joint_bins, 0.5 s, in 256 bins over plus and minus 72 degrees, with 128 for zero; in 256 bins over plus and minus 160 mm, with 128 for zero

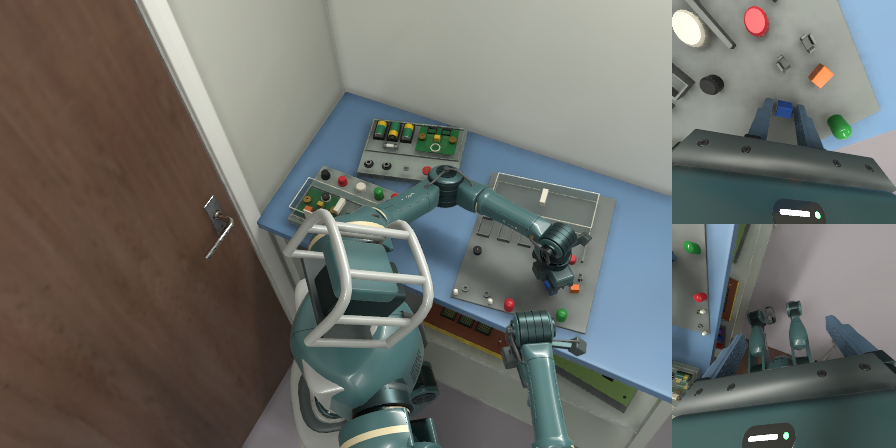R joints 117 38 -87 119 -62 96 -97, 334 -113 1103, 0 0 -100, 0 -100 0, 110. L joints 66 34 -69 91 -109 97 -120, 496 166 876, 0 0 -100, 15 -99 0, 31. Torso joints 378. Base. Camera 93 -585 2477, -4 55 -84, 98 -15 -15

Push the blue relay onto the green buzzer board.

128 128 128 128 128 128 128 255 128 128 128 128 128 128 128 0 128 128 128 128
